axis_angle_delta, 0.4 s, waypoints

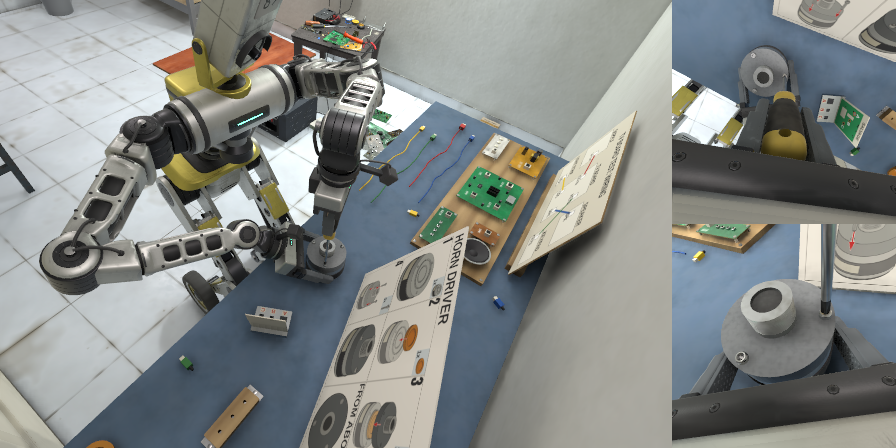R 439 -52 805, 56 66 -50, 76 -65 -1, 92. L 462 -79 991, 0 0 -100, 48 -88 0, 33. Base. Camera 749 -440 1538, -39 51 -77, 71 69 10

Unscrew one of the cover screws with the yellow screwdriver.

right position: 0.1 0.0 -0.1; rotation: -0.58 0.51 -0.64 0.1; gripper: 8.8
left position: 0.0 -0.2 -0.2; rotation: 0.00 0.01 1.00 55.6; gripper: 1.8
base: 0.0 0.0 0.0
